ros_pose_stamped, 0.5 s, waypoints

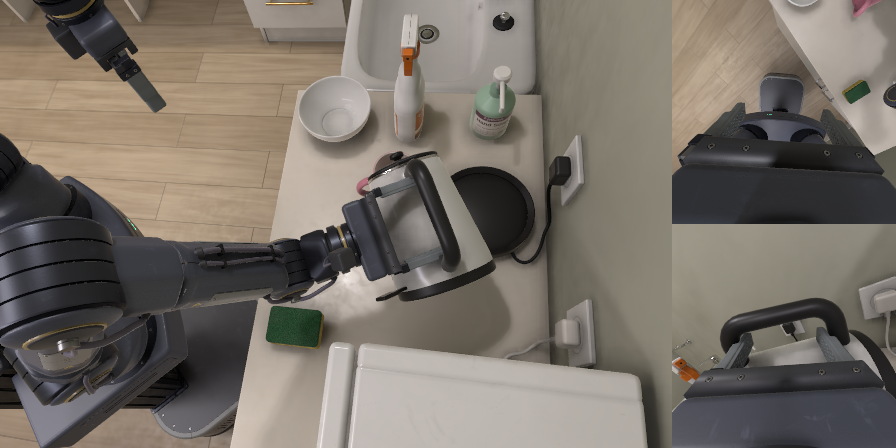R 591 -380 231, 95 -32 0, -29 -87 -40, 92. L 378 1 368, 0 0 -100, 0 -100 0, 110. Camera 392 -547 840, 12 37 -92, 79 -60 -14
right_pose: {position: {x: 0.5906, y: -0.3803, z: 0.2311}, orientation: {x: -0.661, y: 0.256, z: -0.705, w: 0.031}}
right_gripper: {position: 0.0920}
left_pose: {position: {x: 0.3780, y: 0.0011, z: 0.3678}, orientation: {x: -1.000, y: 0.000, z: 0.001, w: 0.001}}
left_gripper: {position: 0.1100}

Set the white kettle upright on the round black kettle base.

right_pose: {position: {x: 0.5907, y: -0.3799, z: 0.2352}, orientation: {x: -0.659, y: 0.252, z: -0.708, w: 0.027}}
right_gripper: {position: 0.1100}
left_pose: {position: {x: 0.3774, y: 0.0015, z: 0.3680}, orientation: {x: -1.000, y: 0.000, z: 0.000, w: 0.000}}
